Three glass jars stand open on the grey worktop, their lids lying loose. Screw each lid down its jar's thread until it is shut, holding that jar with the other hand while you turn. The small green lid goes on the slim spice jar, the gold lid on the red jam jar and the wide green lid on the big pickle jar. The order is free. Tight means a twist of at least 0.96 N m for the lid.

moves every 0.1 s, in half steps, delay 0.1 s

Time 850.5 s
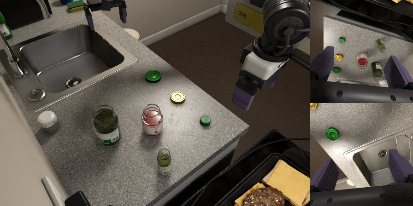C548 R461610435499600496409497459094e476580516 L554606350495600500429497430094e637566340

hold
B500503506
B500511521
B500520538
B501525548
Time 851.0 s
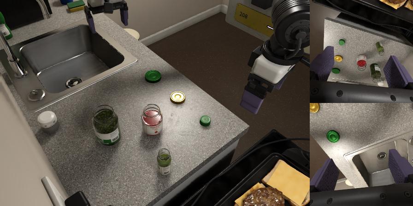C548 R466610424499600496411497454094e476580505 L564606344495600500433497426094e648566339

B502524546
B501516532
hold
hold
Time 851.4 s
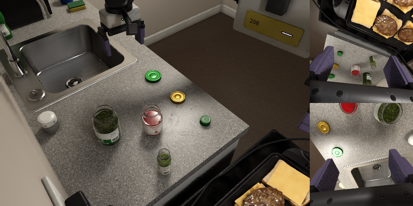C548 R477611403499600496416497445094e478580485 L582606334495600499441497419094e666566337

hold
hold
hold
hold
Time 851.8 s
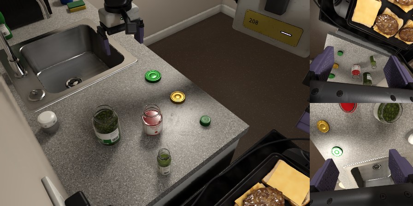C548 R476610404499600496416497446094e478580487 L581606335495600499441497420094e664566337

hold
R503516498494500494500 L489514517498506501500
R507532496485498488500 L475528534498512504500
R508540497480498485500 L458540549496516505500
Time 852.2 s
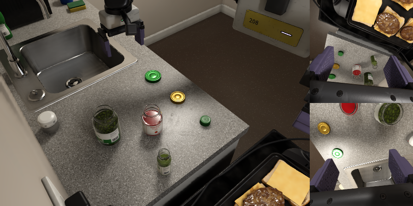C548 R477613404502600492416498445094e478581487 L579608337495600499438496421094e664566337

R508540494475496481500 L450546558496520508500
R510542493471496478500 L443550562494524509500e447500497
R510540493470496477500 L437552564492524510500e440498500
R508536494470496477500 L434552566492524513500e433502501
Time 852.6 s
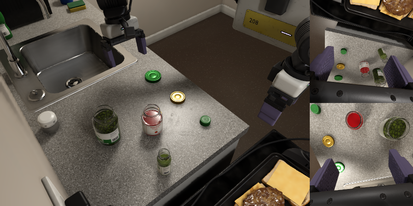C548 R479623402519594472418500443094e474592496 L566620351488599495426487434094e651567336

R508534494470496477500 L434550566492524513500e430506503
R508532494470496477500 L437548568491524511500e425504507
R508532494470496477500 L437548568491524511500e420506510
R508530494470496477500 L440550572489524512500e418508514
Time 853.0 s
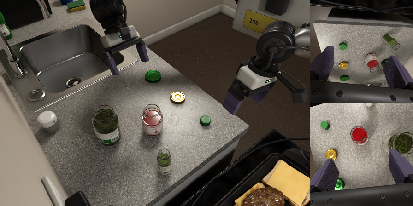C548 R481629401534583455419501441094e473600502 L554629364480598491418478447094e639568337

R507530496472496476500 L442550572488522511500e417508520
R507528496472496476500 L447550576488522508500e413510525
R507528496470498477500 L450550577490524507500e414514529
R509528496470498477500 L454550579492524506500e414518533
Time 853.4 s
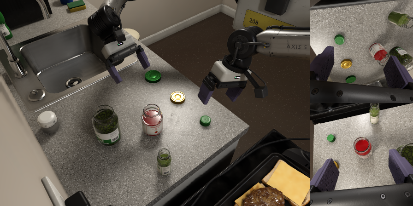C548 R482635400548564441421502438094e473610507 L541640379472595487412469464094e621569341

R509530496470496477500 L459552583494524502500e415520538
R507528496470496477500 L465552584497524499500
R506530498470496477500 L469554583499524498500
R508532497470496477500 L475556584502524499500
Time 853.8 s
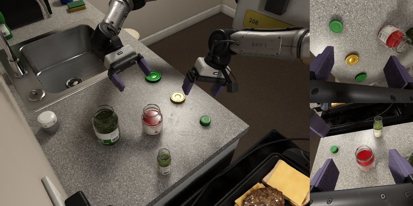C548 R484641399559540430423502436094e475622511 L533651397469594489407467482094e602574348

R508534497470496477500 L479560587503524498500
R508538497470496477500 L482564584503524498500e435544546
R509542499472496476500 L483566579502524499500
R509546499478498481500 L486564565500522500500
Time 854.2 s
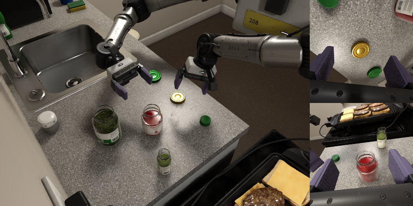C548 R486649399566513426426501433094e479636511 L528665415469595496405469499094e587583357

R508548497484498487500 L489562548500520500500
R506542498491498494500 L490552528500514500500
R505534497496500498500 L490542514500510500500e486526512
R502518499 L493522504
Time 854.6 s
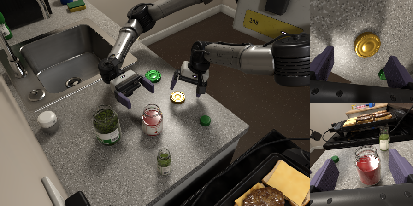C548 R487659399568500427427500432094e484648509 L525678424469595500406469512094e578595364

hold
L499500498
hold
R502502499 L499500498502500499488
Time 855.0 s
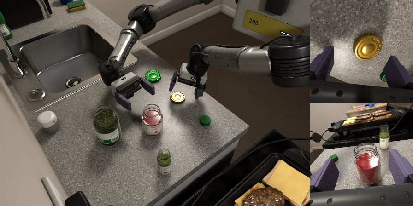C548 R487660399568500426426500432094e484649509 L525679424469595500406469512094e578595365

R505514489 L493502497501500490500
R510528479e504508478 L484502494498500479500
R517540467 L478502493498498468500
R522544461 L477504494499498462500
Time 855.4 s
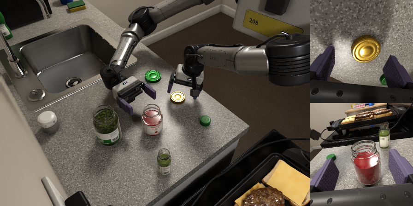C548 R489664396568500426426500432094e484650506 L522679424479598500403479512087e577595366

R531540460 L484516494500498468500
R534530461 L491528497501498480500
R529520468 L497532499501500490500
R520514477 L500526500
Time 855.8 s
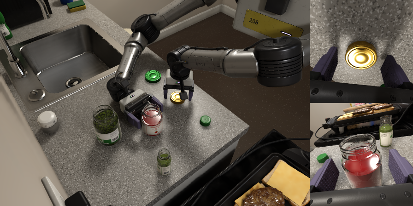C548 R496672386568500427427500432094e488656497 L519684423500600500401500511082e572602372

R511508488 L500514500
hold
hold
hold
hold
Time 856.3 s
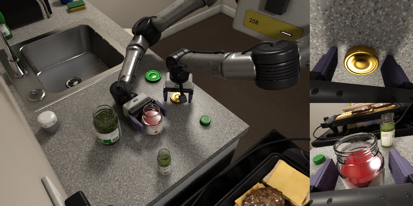C548 R497673385568500426426500432094e488656496 L519686423500600500401500511082e572604372

R500500500500500500460 L500500500500500500460
R500500500500500500460 L500500500500500500460
R500500500500500500460 L500500500500500500460
hold
R500498500500500500460 L500500500500500500460
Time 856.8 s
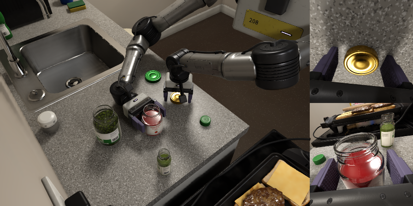C548 R497673385568500426426500432078e488656496 L519686423500600500401500511071e572604372

R500498500500500500460 L500500500500500500460
R500500500500500500460 L500500500500500500460
R500500500500500500490 L500500500500500500490
R500500500500500500490 L500500500500500500490
R500500500500500500490 L500500500500500500490
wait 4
L499478498500496500500
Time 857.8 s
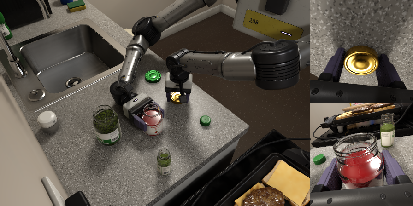C548 R497673385568500426426500432071e488656496 L519686423500600500401500511060e572604372

L498452497500490500500
L491432489500486500500e509454492
L484424477499480498500e510448493
L473418463499476498500
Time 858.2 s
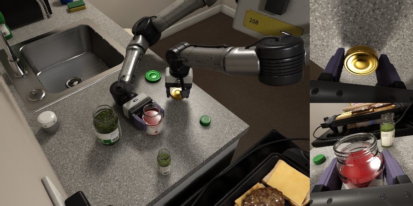C548 R497673385568500426426500432071e488656496 L519678422500600500400500505060e573598371

L468422452500476500500
L462428443500476500500
L457434440500476500500
L454440435500476500500
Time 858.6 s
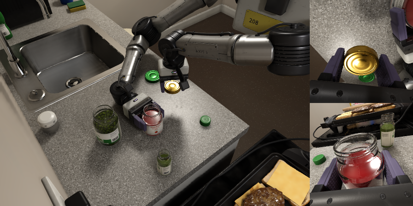C548 R497673385568500426426500432071e488657496 L512661412500600500401500487060e576589368

L453446430500476500500e502482503
L451456427500476500500
L449470428498476501500
L457504440498478501500
